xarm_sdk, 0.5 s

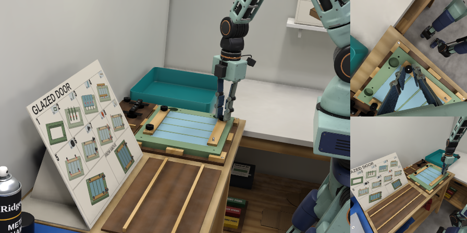R 379 -150 904, 0 0 -100, -83 56 0, 22. Base. Camera 198 1592 1534, 18 -92 -35, -97 -22 9
arm.set_servo_cartesian([379.2, -149.5, 904.1, 180.0, -0.1, -123.9])
arm.set_gripper_position(138)
base.move(0.0, 0.0, 0.0)

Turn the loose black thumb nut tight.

arm.set_servo_cartesian([379.3, -149.4, 904.1, 180.0, -0.1, -130.9])
arm.set_gripper_position(207)
